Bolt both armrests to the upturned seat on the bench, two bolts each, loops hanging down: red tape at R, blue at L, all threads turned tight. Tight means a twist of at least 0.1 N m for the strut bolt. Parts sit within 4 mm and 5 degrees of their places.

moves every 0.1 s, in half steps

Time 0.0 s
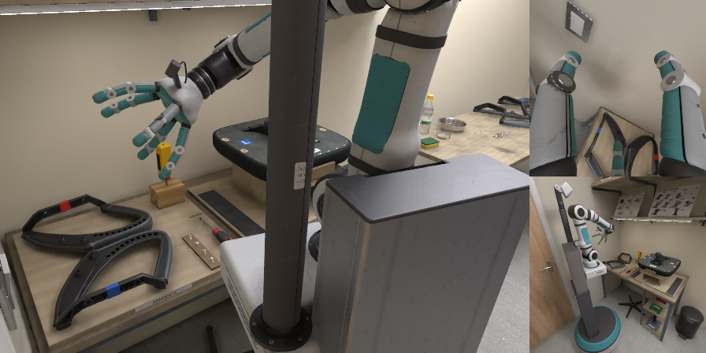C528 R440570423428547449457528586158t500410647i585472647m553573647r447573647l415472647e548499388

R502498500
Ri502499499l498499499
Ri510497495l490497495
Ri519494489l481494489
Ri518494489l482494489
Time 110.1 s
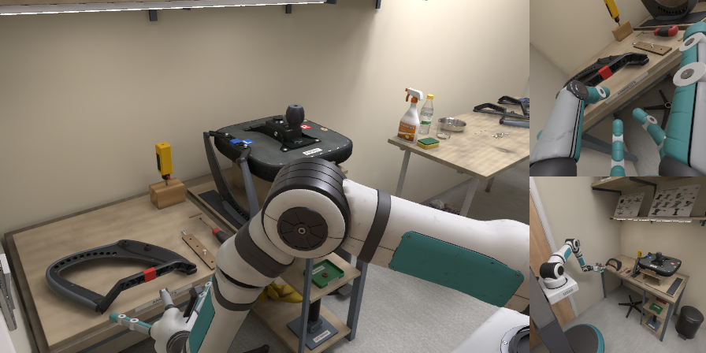C528 R447675420459524588518597482050t500467647i613463629m519527647r481526646l388464630e514567355

R463490492530472541500
R465510499520476531500
R471522510512484521500
R480522516506492511500
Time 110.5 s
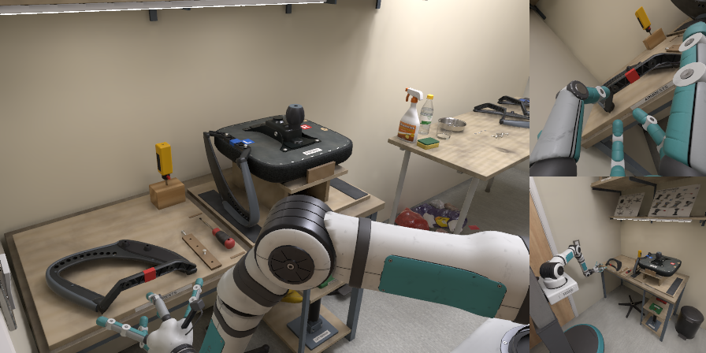C528 R438676420442499582496600499050t500467647i613463629m519527647r481527646l389464631e512582359

R491516514
R496508507502498500500
R500502502
hold
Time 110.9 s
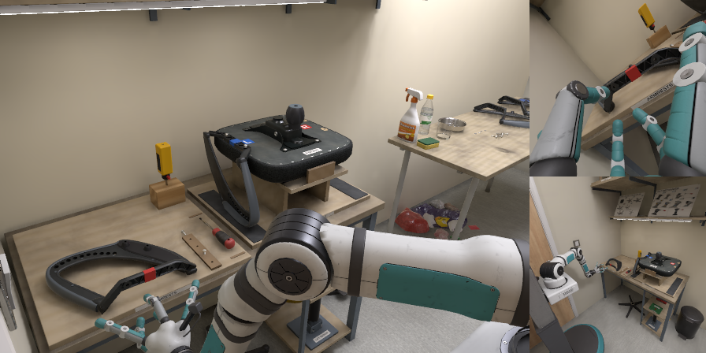C528 R436678422441496581495600500050t500467647i613463629m519527647r481527646l389464631e512587360

hold
hold
R492496511t500502500m499498500r501498500
R481496525500498500500t500505499i499501501m497496499r502497499l499500499
R467496540500496502500t500501500i500500501m499499500r500499500
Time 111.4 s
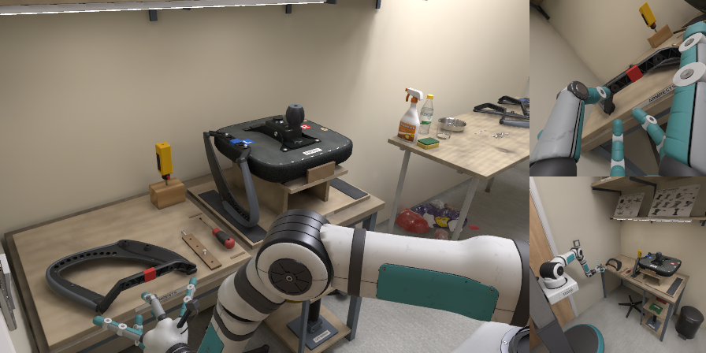C528 R434678425440497580495600500047t500469646i613463629m519525647r482525646l389464631e513588362

R459496551500496502500r500499500l498499498
R456496554t500499500l497499497
R458494555500498500500
R466494546l499500498
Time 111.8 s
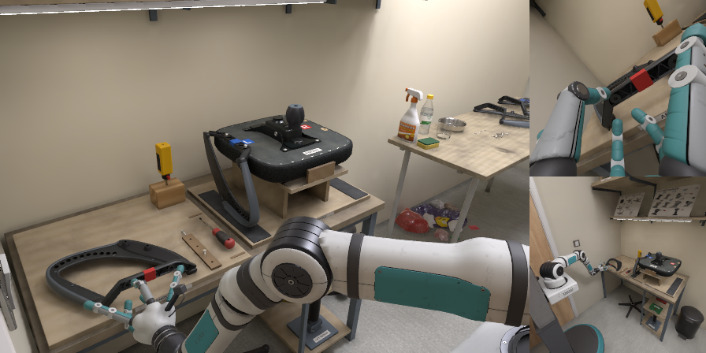C528 R424678436439496579494600500046t500469646i612464630m518525647r481525646l388464630e515595367

R474494536i501500499
R483496521l498499498
R491496513l498499498
Ri502499498
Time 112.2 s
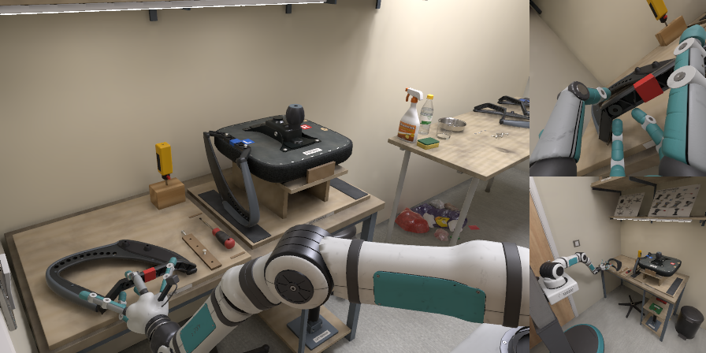C528 R420678442439496579494600500046t500469646i611464631m518525647r482525646l389464631e516599369

R502496502l498499498
Rl497499497
Ri501500499
Rl499500498
hold
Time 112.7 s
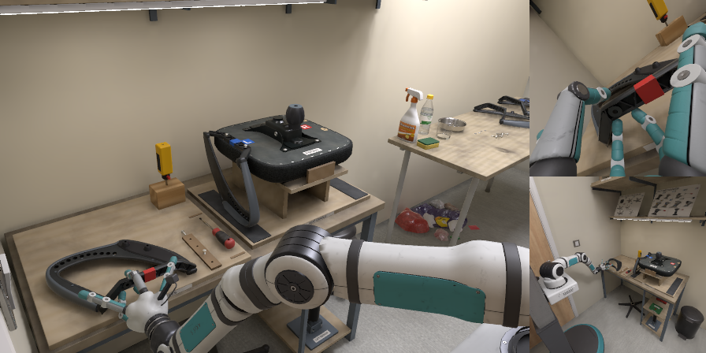C528 R419678442439496579494600500046t500469646i613463629m518525647r482525646l388464630e517600369

Rl498499498
hold
Rt500501500m499498500r501500500l497499497
Rt500504500m497496500r503497500
